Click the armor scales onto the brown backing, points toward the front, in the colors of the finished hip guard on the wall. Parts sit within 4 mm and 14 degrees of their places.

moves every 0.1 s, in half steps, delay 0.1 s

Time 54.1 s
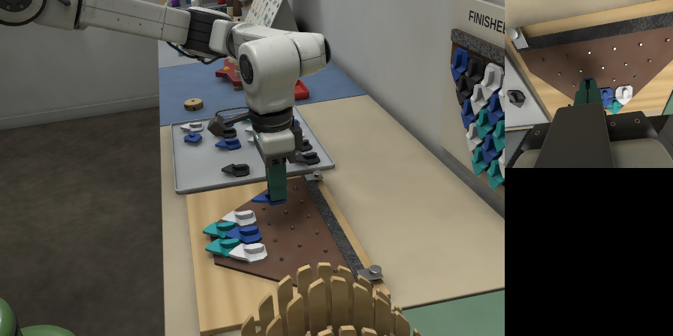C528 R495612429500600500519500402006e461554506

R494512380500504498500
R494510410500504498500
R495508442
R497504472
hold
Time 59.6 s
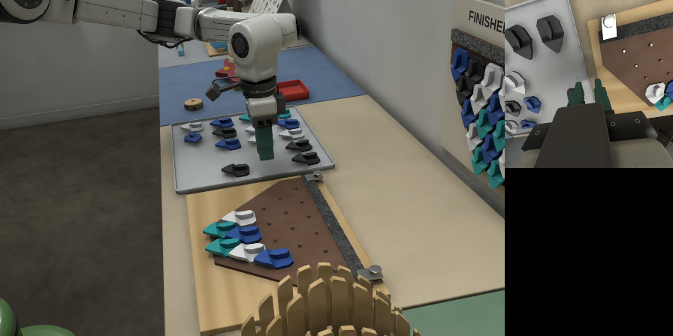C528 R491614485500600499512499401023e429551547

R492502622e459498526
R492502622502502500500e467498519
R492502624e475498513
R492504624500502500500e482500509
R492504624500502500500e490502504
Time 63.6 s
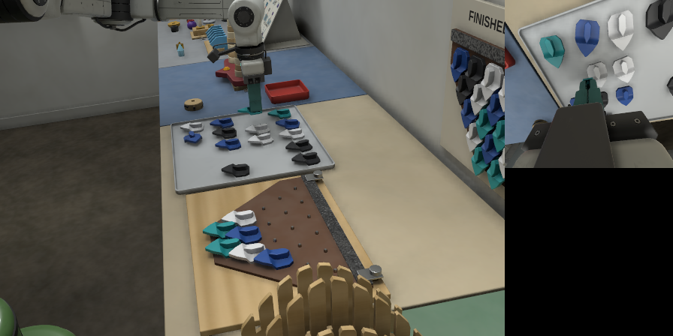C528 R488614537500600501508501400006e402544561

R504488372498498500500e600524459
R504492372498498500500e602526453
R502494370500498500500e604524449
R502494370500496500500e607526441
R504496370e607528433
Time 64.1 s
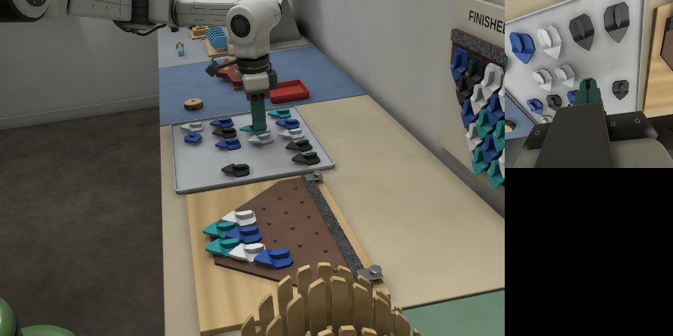C528 R490612503500600501511501401006e418547554

R504498370498498500500e606528425
R502498368e604528417
R502500368500498498500e600526411
R502500370500496498500e595526402
R502502370e587524398
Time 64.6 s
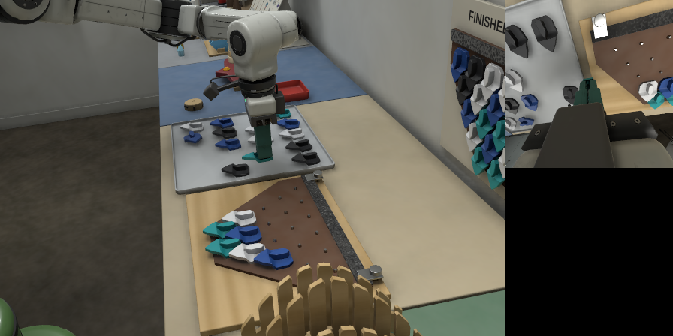C528 R491612468501600501513501401006e441551537

R502504370498498500500e581522392
R502506370500498500500e573520385
R502506370500498500500e565518383
R500508374498498500500e553516384
R499510388498498500500e541516394
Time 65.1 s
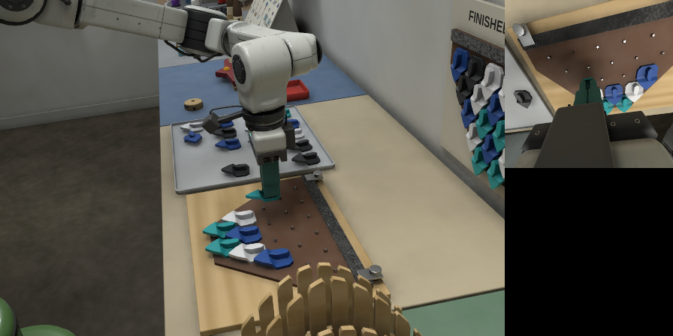C528 R493614434500600501515501401006e459554511

R498508416e526514417
R499506444
R497502472
hold
hold
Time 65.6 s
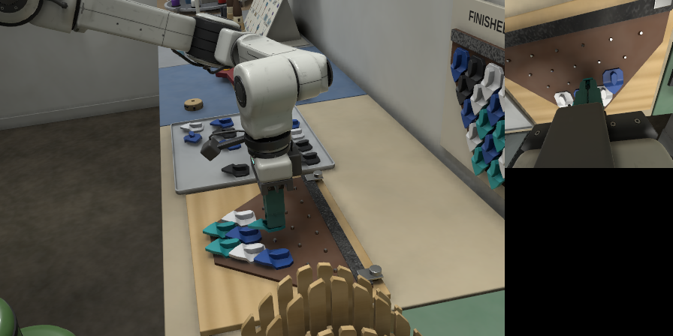C528 R493615421500600500516500401006e463555499

R494514494
R494530492
R494532494
R494526496
R496522498
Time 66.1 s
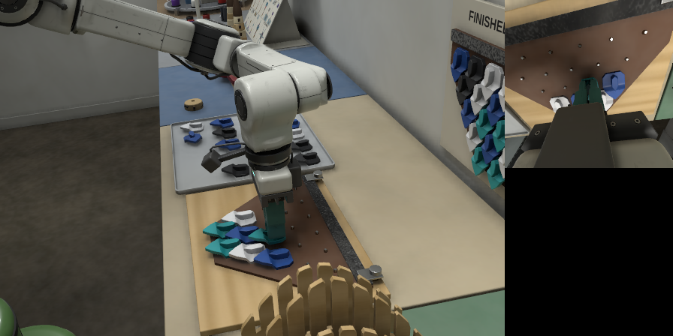C528 R493621420500600500516500401009e462558498

R496520498
R496530498
R496534498
R496510496
R496498496e503502488
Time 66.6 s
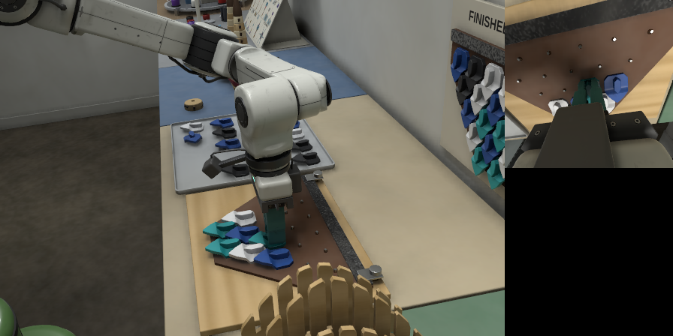C528 R493623421500600500516500401011e461559498

R496494496
hold
hold
R496496494500500498512
hold
hold
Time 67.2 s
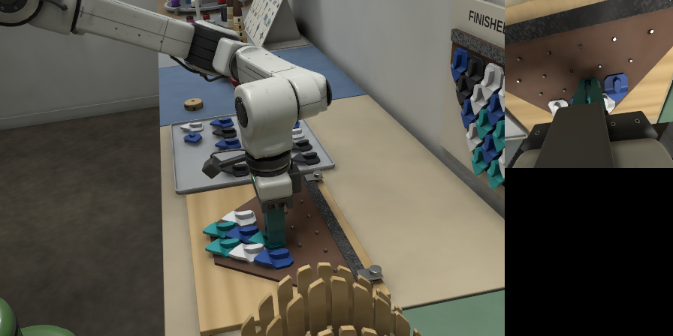C528 R493623421500600500516500401011e462558499

hold
R498498498
hold
hold
hold
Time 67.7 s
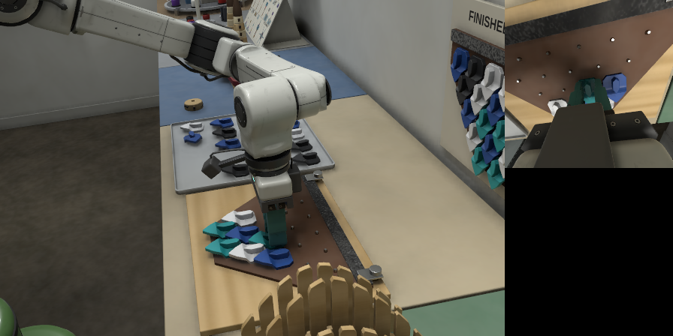C528 R493622420501600500516500401023e462558498

R496484502
R497468514
R502466548
R506474586500500502500e479496563
R509482613e468496581
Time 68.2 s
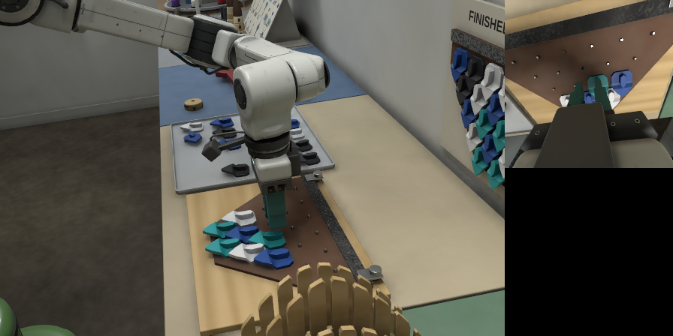C528 R494616431501600500516500401023e459555508

R508488623500502502500e460498582
R508492627500504500500e454500578
R510494627500504500500e453498570
R510494625e455498558
R510496625502502502500e458498548
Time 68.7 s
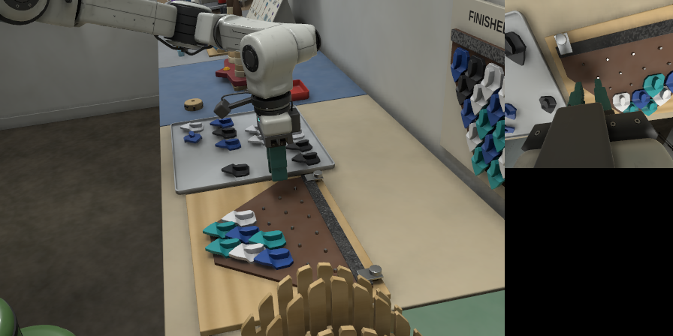C528 R497614465500600499513499401023e444552533

R512498627502504500500e462498540
R512498627500504500500e464496534
R510498627e469498527
R510500627500502500500e479498517
R512502625e488500509
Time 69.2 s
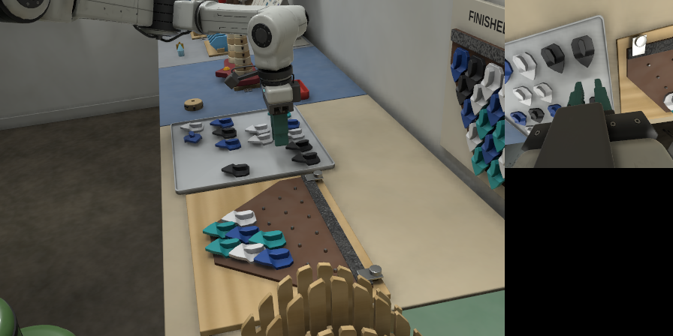C528 R501614500500600500510500401023e427548549

R512500625500504500500e498498502
R512500627e506500496
R510502625500504500500e514502491
R510504621500504500500e527504483
R511504619500504498500e541506478
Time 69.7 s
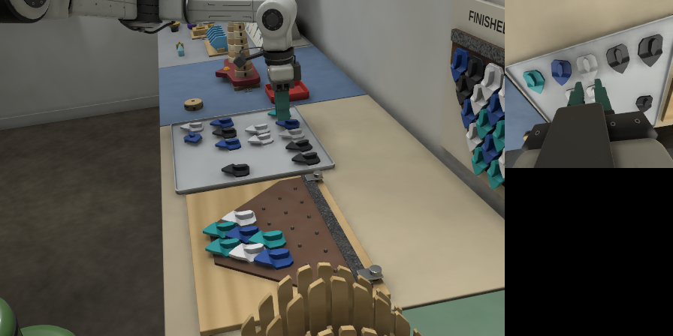C528 R504615534499600499507499400023e417545556

R511506611500506498500e549508472
R512506595500508498500e562506467
R511504565
R508502534500506496500
R504498506
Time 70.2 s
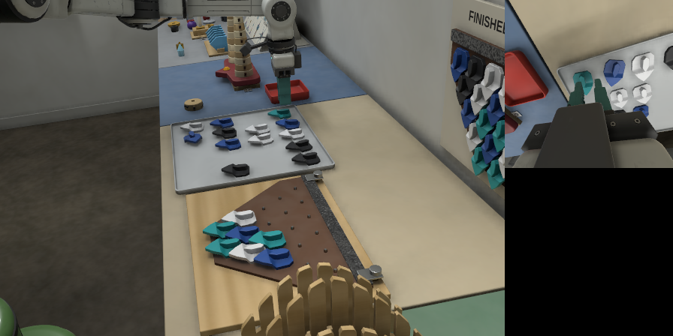C528 R506617559500600499505499400023e416544556

hold
hold
hold
R505510474500508498500
R505528472
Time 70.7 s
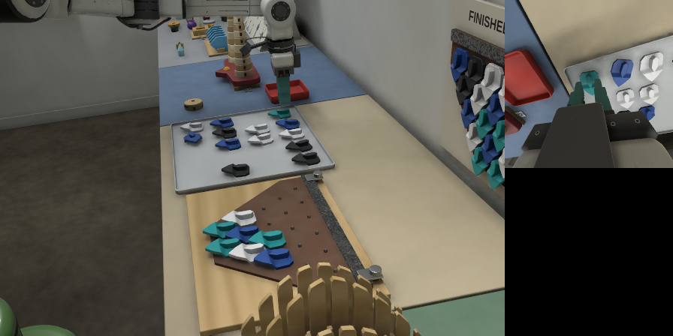C528 R506619560500600500505500400023e417545556

R503530472
R503520472498508496477
R505508472
R505500472
hold
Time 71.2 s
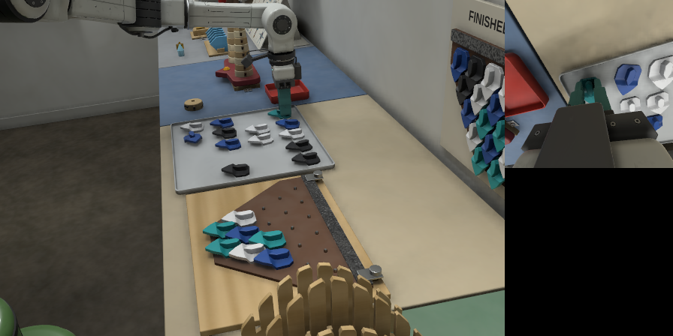C528 R506626560499600499505499400012e417548555

hold
hold
hold
hold
hold
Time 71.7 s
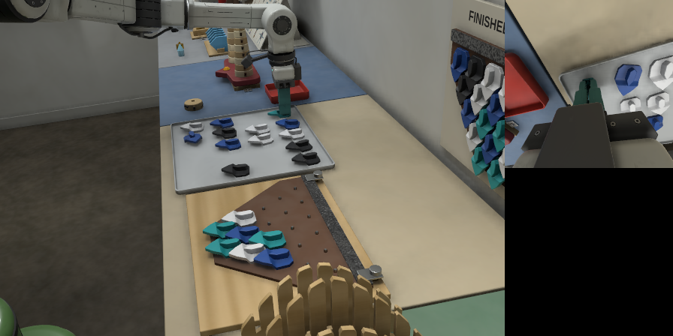C528 R506626560499600499506499400007e417548555

hold
R505472472
R503454468500508498500
R497444442500504498500e555486477
R492446406e551488478
R488456379498502498500
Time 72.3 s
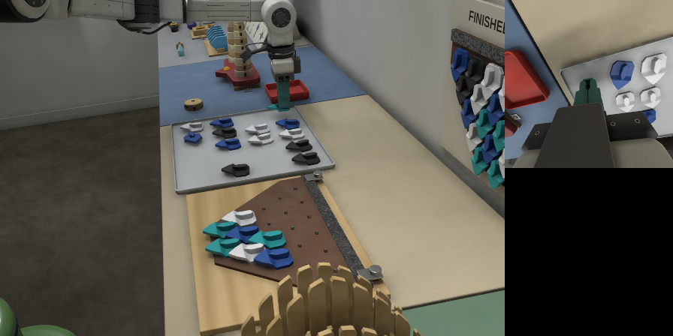C528 R505618555499600500507500400006e415544557

R484470365498500500500
R482482359498498500500
R482488359e574520455
R480490361500498500500e578518452
R480492363e583522446
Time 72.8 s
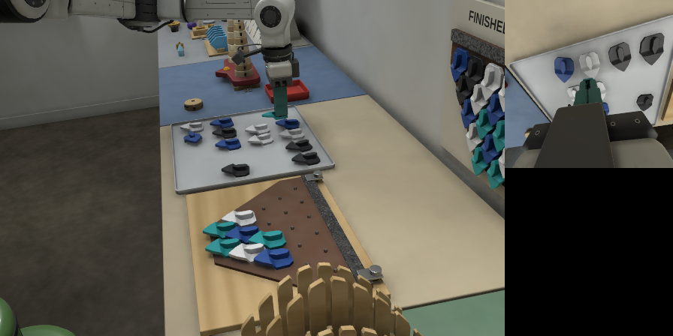C528 R502612521500600500509500400006e420545554

R480496365498498500500e585526440
R482498367498496500500e585528434
R482498365500496500500e588530426
R482500365500496500500e588530418
R480502365e584528414
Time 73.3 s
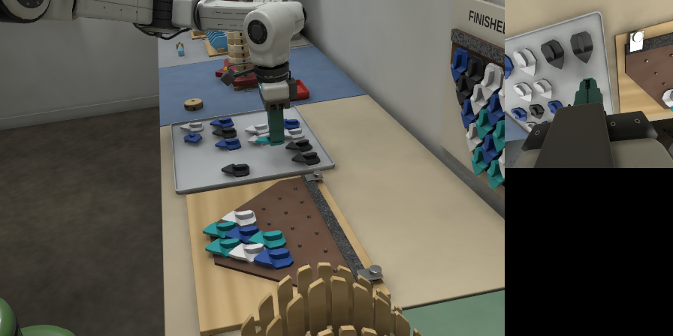C528 R497612485500600501512501401006e436549543

R480504367498496500500e580526408
R480504365e579526400
R482506367500496500500e573526393
R482510371e563526393
R481510383500498500500e551524398
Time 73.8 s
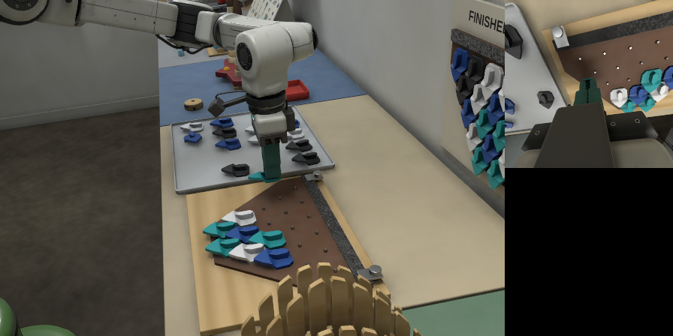C528 R493613450500600501515501401006e453553521

R484508411e536522418
R489506441498498498500e521518443
R493504470
R497500488500500500500
hold
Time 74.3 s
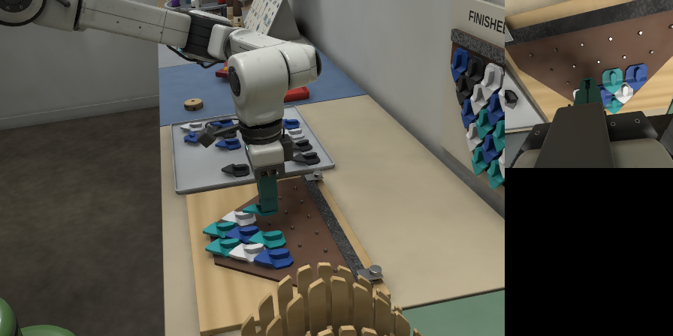C528 R491615433501600500516500401006e459555510

hold
R496514500
R496528502
R496530502
R496524498
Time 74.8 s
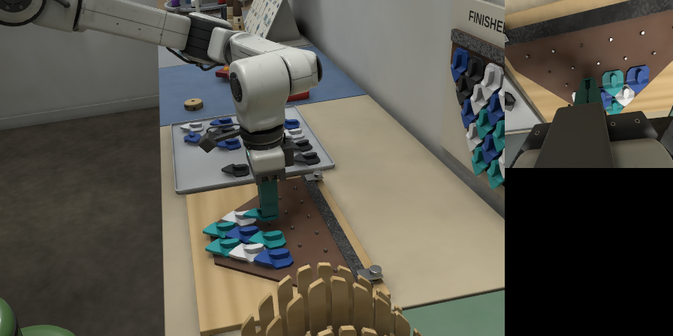C528 R491619433500600501516501401007e457557510

R496522498
R496520498
R498520498
R498526498
R498512498
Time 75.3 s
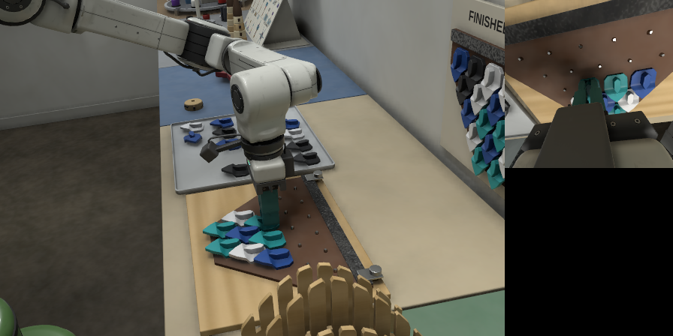C528 R491622433500600500516500401010e457559510

R498498498
R498496498
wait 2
R498496498500500500512
hold
R498498498
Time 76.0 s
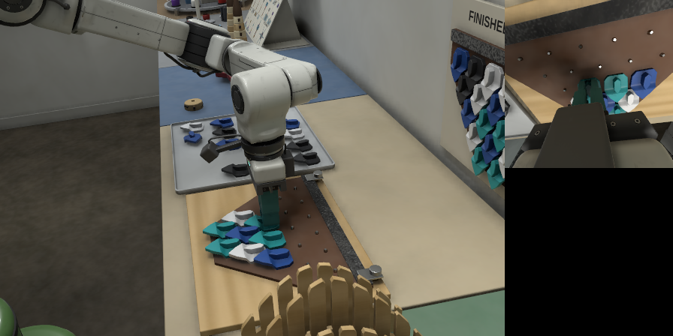C528 R491622433500600500516500401011e457559510

hold
hold
R496498498
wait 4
R496498496
hold
hold
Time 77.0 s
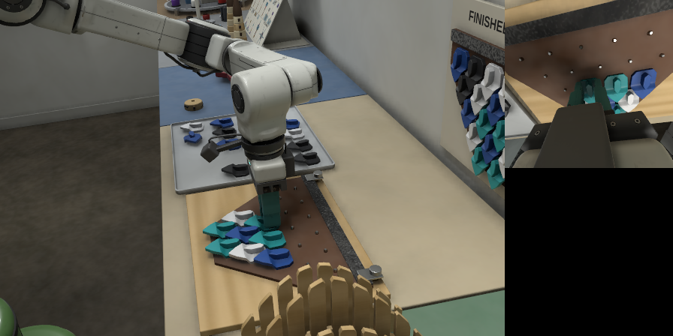C528 R491622433500600500516500401023e457559510

hold
R496484498e507496488
R494470506e506488496
R488466538e493490526
R483472573e473496557
R477480599e454500576
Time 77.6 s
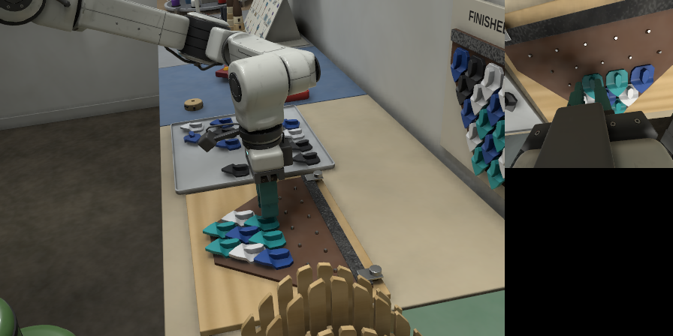C528 R490617439500600500516500401023e454555518

R475486611500500500500e442502581
R473492617e436502579
R475494617e435500573
R475496615e433498563
R475498615e431496557
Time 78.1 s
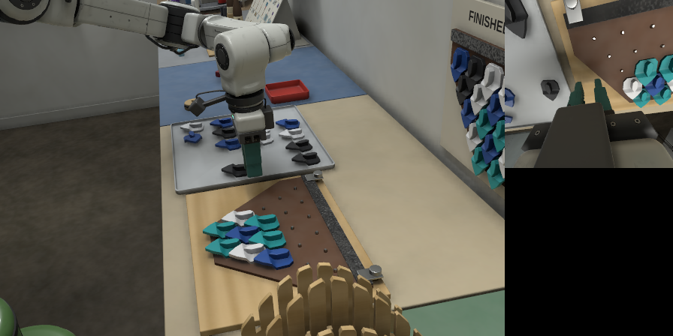C528 R484614470500600500516500401023e433553543

R475502617500498500500e432496549
R475504619
R475506619
R475508617
R477510607e459496516
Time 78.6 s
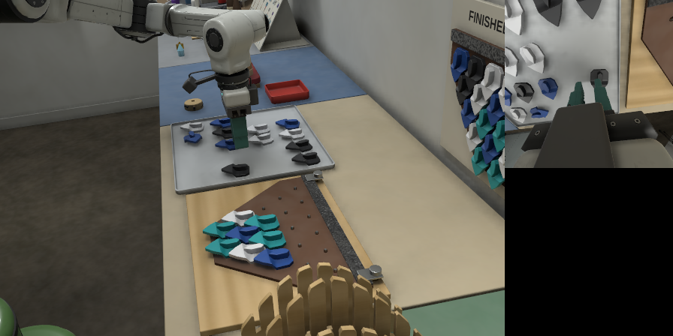C528 R477615502500600500517500401023e406550558

R480512595
R485512571
R490510546
R493504520
R496500506
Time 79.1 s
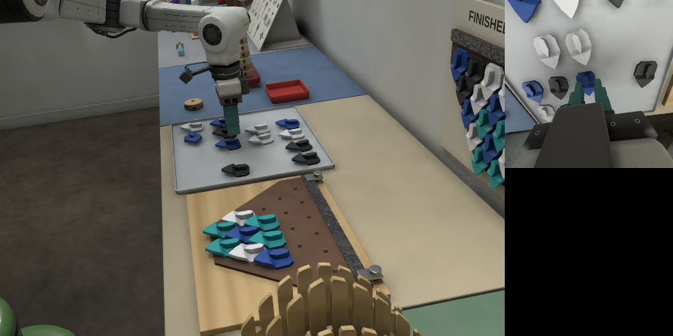C528 R473618521500600500517500401023e394548562

hold
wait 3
R500500500
hold
hold
hold
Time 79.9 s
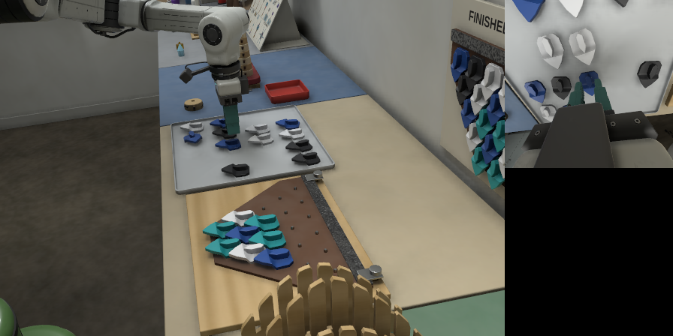C528 R473618521500600500517500401023e394548562

R498516500
R498534502
R498536502
R496528500500500500477
R498518500
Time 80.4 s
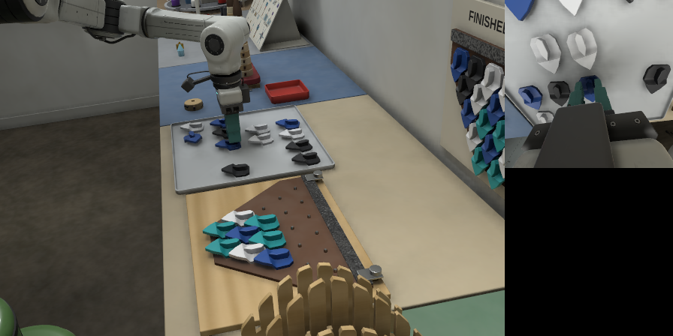C528 R473624522500600500517500401023e394552560

R498510500
hold
hold
hold
hold
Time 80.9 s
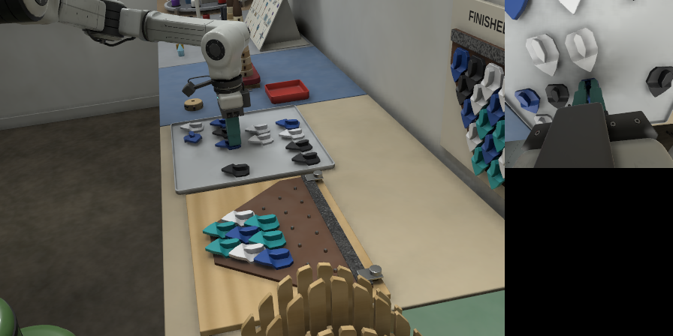C528 R473626522500600500517500401009e394552560

hold
hold
hold
R498482500
R498464494e554492490
R503450470e571486489
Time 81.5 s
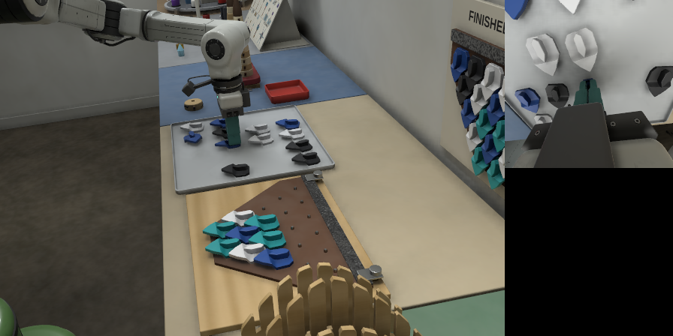C528 R473623522500600500517500401006e394550561

R511444438
R518454407
R521470387
R522484375e633522440
R522490373e633518430
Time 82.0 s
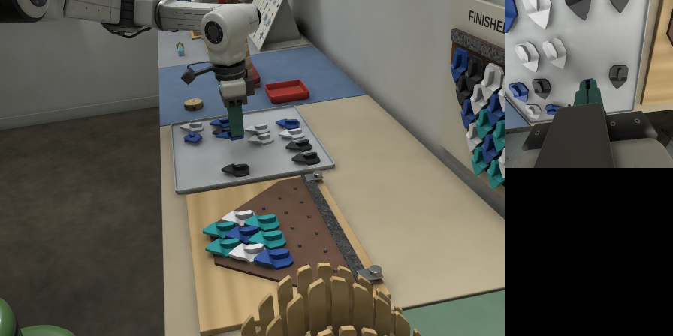C528 R478612500500600500517500401006e414549556

R524494373
R524498373
R522502373500502500500
R520506375e601522399
R519510383e587518400
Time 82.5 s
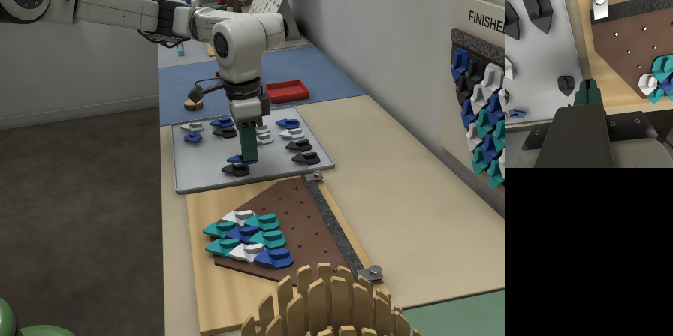C528 R485612467500600500516501401006e441553536

R517512395e571520403
R512512420e550520422
R506510448
R501506474
hold
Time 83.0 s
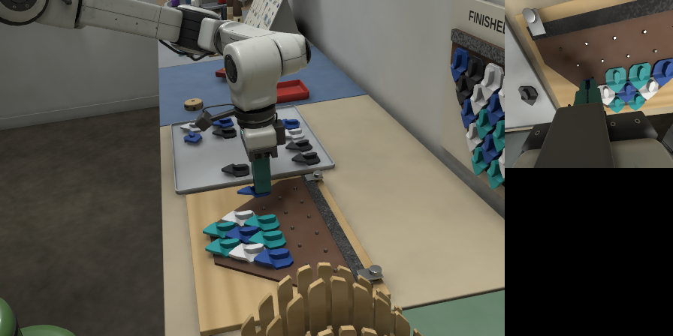C528 R489615446500600500516500401006e452555522

hold
hold
R498514496
R498528496
R496530496
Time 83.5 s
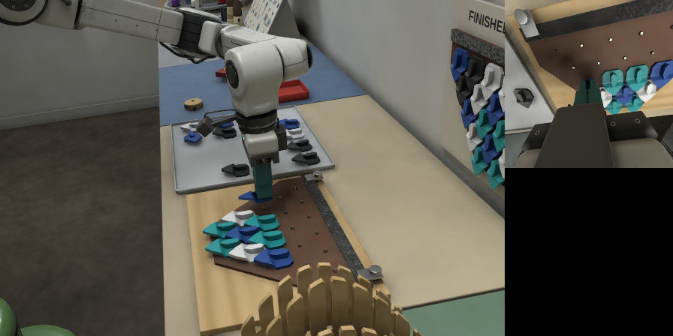C528 R490618445500600500516500401007e452556521

R496524498
R496522498
R496520498
R496520498
R498522496
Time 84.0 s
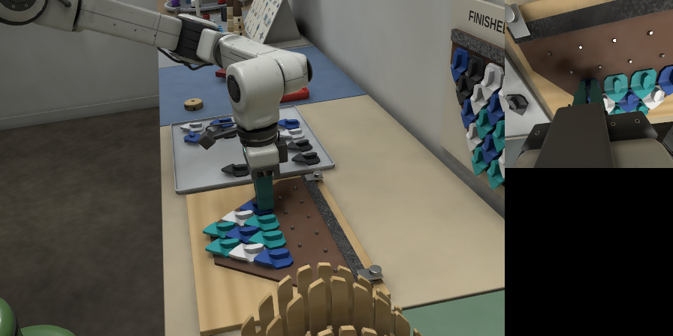C528 R489622446500600500516500401010e451559521

R498512496
R498498496
R498496496
hold
Re509498484
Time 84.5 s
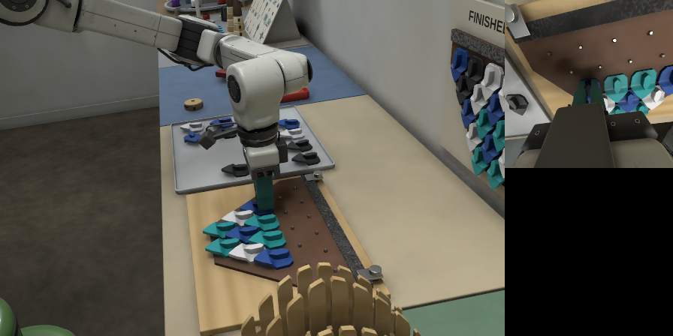C528 R489622446500600500516500401011e451559521

hold
hold
R498496496500500500512
hold
R498498496
hold
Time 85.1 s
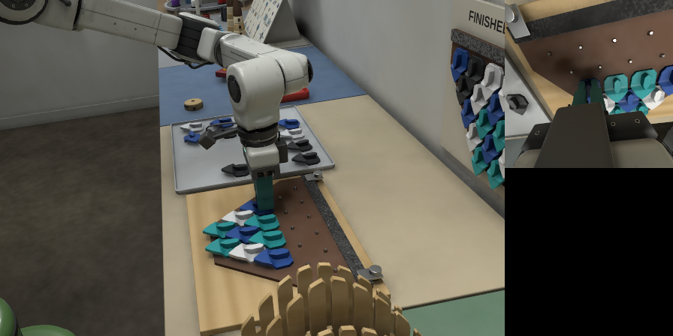C528 R490622445500600500516500401015e451558521

hold
R496498498
hold
hold
R496486498
R496472502
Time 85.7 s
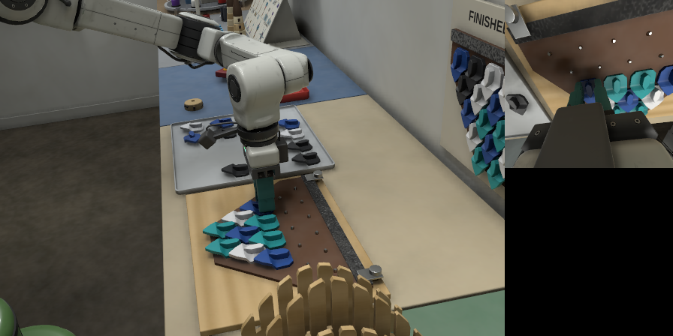C528 R490621446500600500516500401023e451557521

R489464528500502498500
R481466557500504500500
R476474585500506500500e461492558
R473486599500510500500e447492568
R471496607500512500500e437496565
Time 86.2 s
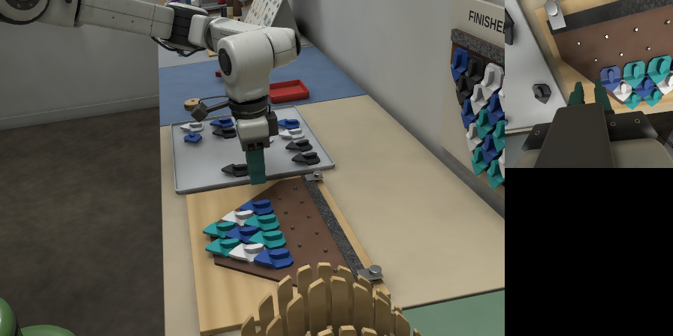C528 R485614463501600500511500401023e441553536

R471502605500510500500e435498557
R472510597500510502500e442502545
R476514583500510502500e455504530
R483516559500508500500
R490512536
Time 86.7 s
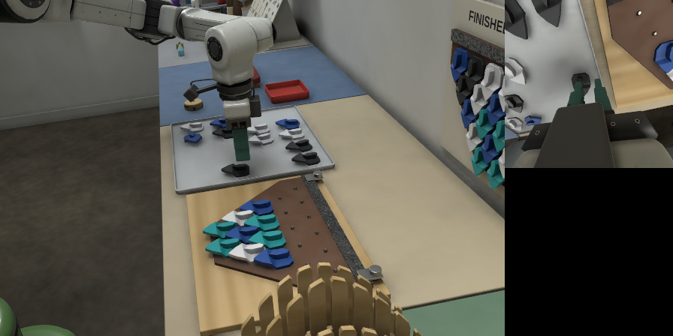C528 R479616487501600499502499400023e421551552

R493508516502502500500
hold
hold
hold
R498518498
R498534498500502500500
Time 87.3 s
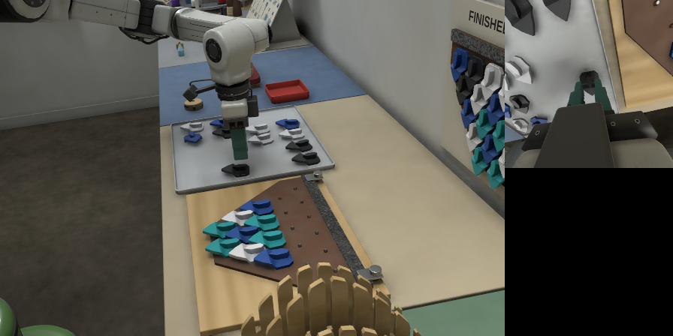C528 R479618489501600500501500400023e419551552

R496536498
R496528498500500500477
R496518498
R498510498
hold
